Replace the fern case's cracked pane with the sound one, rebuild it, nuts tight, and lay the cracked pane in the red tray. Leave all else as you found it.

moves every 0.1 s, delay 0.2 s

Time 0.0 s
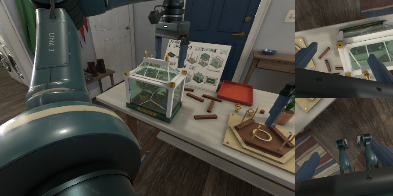C532 R573552295501600501555500417110e594510224 L519541373500600500445500584110e453501341 E556533

hold
R500498500 L500498500
R500494500e500494500 L500495500e500494500
R500489500e500489500 L500489500e500488500
R500484500e500484500 L500484500e500483500
R500480500e500481500 L500479500e500481500
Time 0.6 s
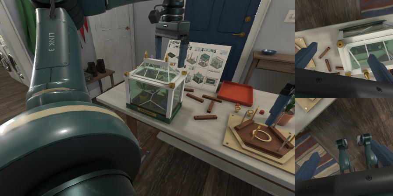C532 R573552295501600501555500417110e594510224 L519541373500600500445500584110e453501341 E556533

R500475500e499478500 L500475500e501478499
R500476500e499478500 L500476500e501478499
R500479500e500479500 L500479500e500480500
R500479500e500479500 L500479500e500480500
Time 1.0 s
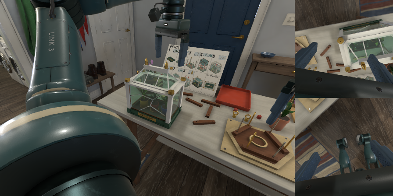C532 R573551295501600501555500417110e594510224 L519539373500600500445499584110e453500341 E556533

R500480500e500480500 L500480500e500480500
R500480500e500480500 L500480500e500480500
R500481500e500480500 L500481500e500480500
R500480500e500480500 L500481500e500480500
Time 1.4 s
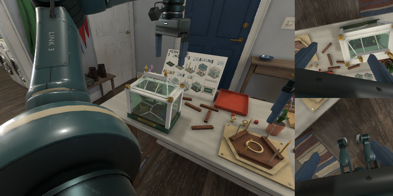C532 R573550295501600501555500417110e594510224 L519539373500600500445500584110e453500341 E556533

R500481500e500480500 L500481500e500480500
R500480500e500480500 L500480500e500480500
R500480500e500480500 L500479500e500480500
R500480500e500480500 L500479500e500480500
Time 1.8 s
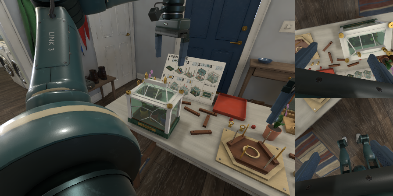C532 R573551295501600501555500417110e594511224 L518540373500600500445500584110e453501341 E556533

R500480500e500480500 L500480500e500480500
R500481500e500481500 L500482500e500480500
R500481500e500481500 L500481500e500481500
R500481500e500481500 L500481500e500481500
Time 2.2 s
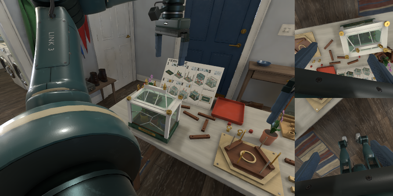C532 R573550295501600501555500417110e594511224 L518539373500600500445500584110e453501341 E556533

R500481500e500481500 L500482500e500481501
R500482500e501481500 L500482500e499481501
R500485500e501481500 L500484500e499481501
R500489500e501485500 L500489500e499485501
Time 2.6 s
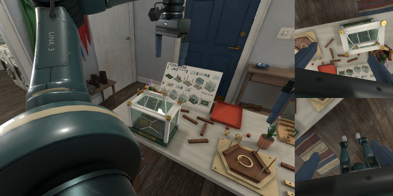C532 R573551295501600501555500417110e594510224 L518540373500600500445500584110e453500341 E556533

R500494500e501493500 L500494500e499492501
hold
hold
hold
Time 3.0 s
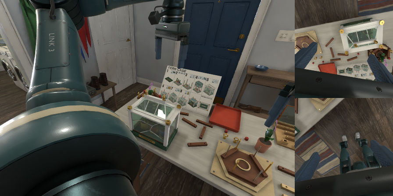C532 R573553295501600501555500417110e595511224 L519542373500600500445499584110e452501341 E556533

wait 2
B500502501
B502506504
B504511508
B505517512
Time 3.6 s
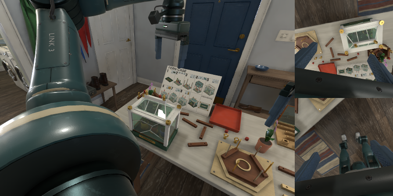C532 R573552295501600501555500417110e594511224 L519541373500600501445499584110e452501342 E556533

B506523515
B507528518
B508531521
B509533523
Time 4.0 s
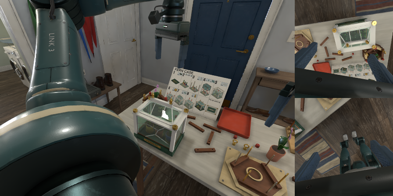C532 R573552295501600501555500417110e595511222 L518541373500600501445499584110e454501340 E556533

B509534524
B509535524
B509535524
B509534523
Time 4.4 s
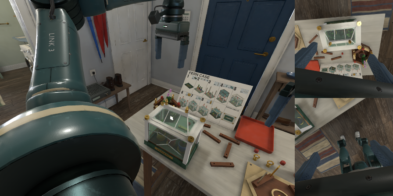C532 R573552295501600501555500417110e594511224 L518541373500600500445500584110e452501341 E556533

B508532522
B507529520
B507524517
B506519513
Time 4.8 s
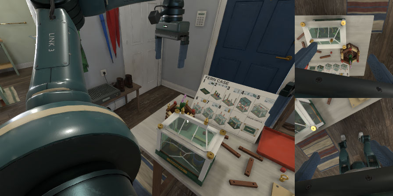C532 R573552295501600501555500417110e595511221 L518541373500600500445500584110e454501340 E556533

B504514510
B502509506
B501504503
B502504503
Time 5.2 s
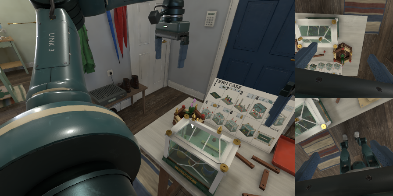C532 R573552295501600500555500417110e595511223 L519541373500600500445500584110e452501341 E556533

B505508506
B508515511
B511522515
B514527519
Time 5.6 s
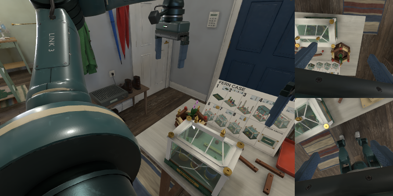C532 R573552295500600501555501417110e594511223 L518541373500600501445499584110e453501341 E556533

B516530521
B517532523
B517534525
B518535526
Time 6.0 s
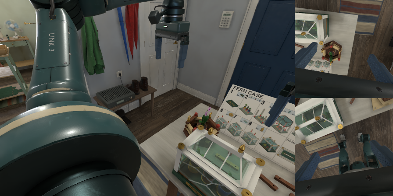C532 R573552295501600501555500417110e594511224 L518541373500600501445499584110e452501341 E556533

B518535525
B517534524
B515531522
B514527519
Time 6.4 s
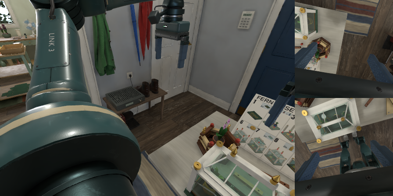C532 R573552295501600501555500417110e594511224 L518541373500600500445500584110e452501341 E556533

B512522516
B509517513
B506511509
B503505504
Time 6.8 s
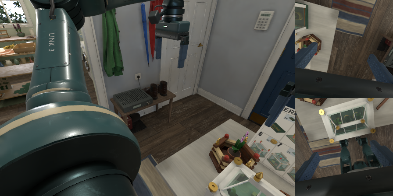C532 R573552295501600500555500417110e595511222 L519541373500600500445500584110e453501340 E556533

hold
hold
hold
hold
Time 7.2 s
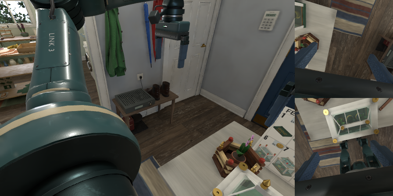C532 R573552295501600501555500417110e594511224 L519541373500600500445500584110e452501341 E556533

hold
E489502
E465506
E432511
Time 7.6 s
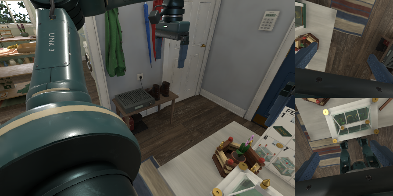C532 R572552296501600501556500417110e595511225 L517541373500600500444500583110e451501341 E556533

E400517
E376521
E365523
E368522
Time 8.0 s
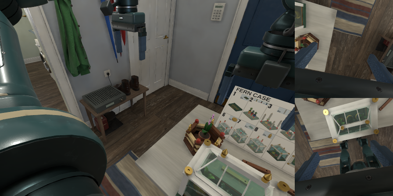C535 R550551314500600501578500437110e592510253 L475540372500600500422500563110e421500322 E539536

E384519
E413514
E449508
hold
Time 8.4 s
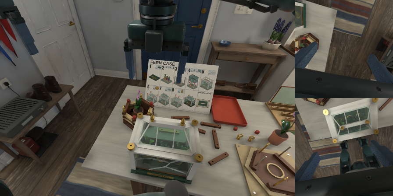C541 R495550329500600501600500492110e564508302 L400538334500600500400500508110e384498262 E505541

hold
hold
hold
hold
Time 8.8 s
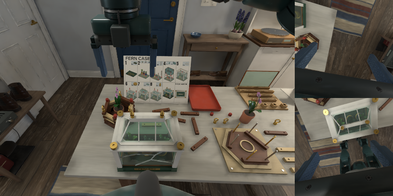C542 R487549328500600501600500500110e558508307 L392538325500600500400500500110e382498253 E500542

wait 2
L500501500500501500500
L501502501501502500500
L502504502502504500500
L503506502503506500500
L504508503505509500500e497503494
L505510504506511500500e497502493
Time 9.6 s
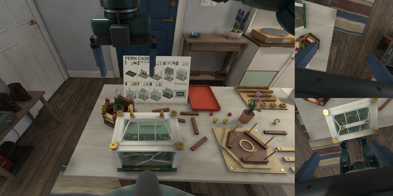C542 R487549328500600501600500500110e558508307 L392539326499600501400499503110e381498252 E500542

L507512505506513500500e495504493
L509514505507515501500e493507493
L512515506509517501500e493509491
L516515506510520500500e493509490
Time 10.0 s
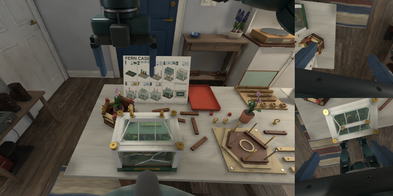C542 R487549328500600501600500500110e558508307 L394544328500600510402498520110e380500250 E500542

L521516505511523500500e492511490
L525516505513524501500e491513490
L530516504515526501500e491514490
L535514503517529500500e490516489
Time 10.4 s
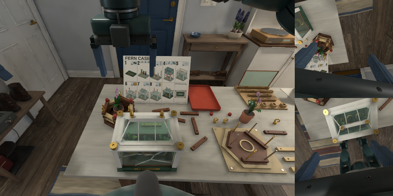C542 R487549328500600501600500500110e558508307 L403551330505596526415491551110e376505245 E500542

L540510503520531501500e490518489
L542505505524532502500e490521489
L539497508529530503500e490523489
L532486514534527505500e490524489
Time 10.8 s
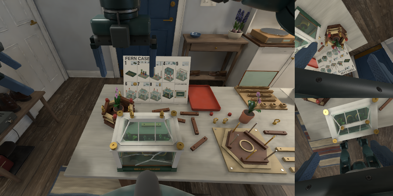C542 R487550328500600501600500500110e558508307 L417557332517588544440474576110e373511241 E500542

L522474520539522507500e491525490
L510465524540517507500e493525492
L501459525539512508500e494524495
L496458522538509509500
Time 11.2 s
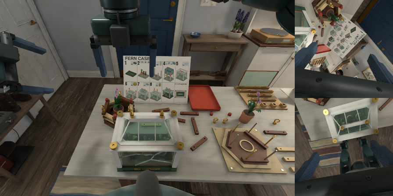C542 R487549328500600501600500500110e558508307 L431551338534561572476432569110e369521237 E500542

L496458517536508511500
L497460512535508513500
L501464506535508514500
L507469500534510515500
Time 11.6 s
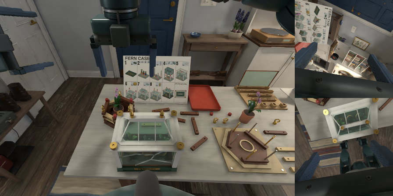C542 R487549328500600501600500500110e558508307 L430530348543514589500401516110e366531236 E500542

L514474496532511517500
L520482491531512520500
L525490486531513521500
L530500482529515523500e501516514
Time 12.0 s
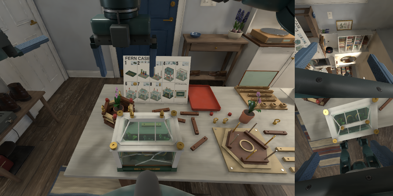C542 R487549328500600501600500500110e558508307 L434518347555486582519406471110e366538238 E500542

Re500498500 L533508479528516525500e501512516
Re500499499 L535518477527517526500e502508516
L537526473527519529500e501506518
L533535472525520530500e502504517
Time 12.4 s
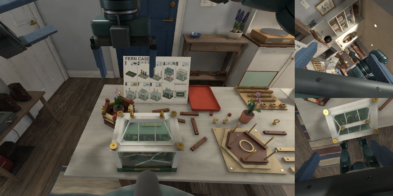C542 R487550328500600501600500500110e558508307 L446518340577477559536439429110e366545244 E500542

L527542473523520530500e502502516
L521547474522521530500e503499518
L515550475520521531500e504498518
L507552478519521532500e503497516
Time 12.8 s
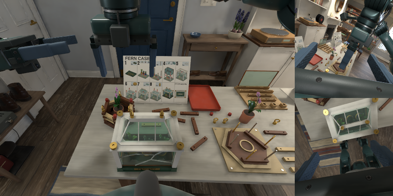C542 R487549328500600501600500500110e558507306 L460532328596499528528488405110e367546251 E500542

L498552482518521532500e503496515
L489549486516520531500e504494515
Re500500500 L482546490513518530500e504492513
L477542494512517529500e505492512
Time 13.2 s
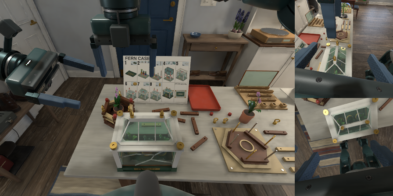C542 R487549328500600501600500500110e558507306 L464554319591541504493523403110e368545258 E500542

L472536498511516529500e505490511
L469529501509514528500e504489510
L468523503507513526500e504491510
L468518505506511524500e504492509
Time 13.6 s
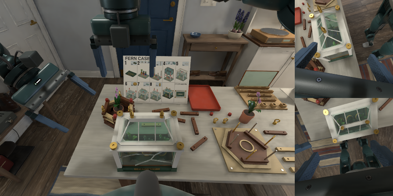C542 R487549328500600501600500500110e558507306 L452575317559580495453529417110e370540264 E500542

L469513506505509522500e503492507
L470509506505508520500e503491505
L473505505504506517500e502492503
L477502505503505515500e502493503
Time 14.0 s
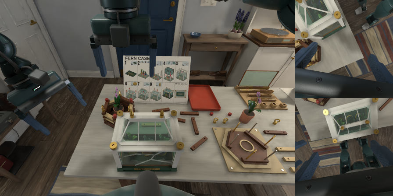C542 R487549328500600501600500500110e558507306 L438582319527596496433516427110e372536267 E500542

L480501504502504513500e502493503
L484500503501503510500
L489500503501502507500
L493500502501501505500
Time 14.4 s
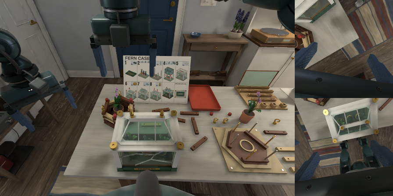C542 R487549328500600501600500500110e558507306 L429583321508600499427505432110e373534268 E500542

hold
hold
hold
hold
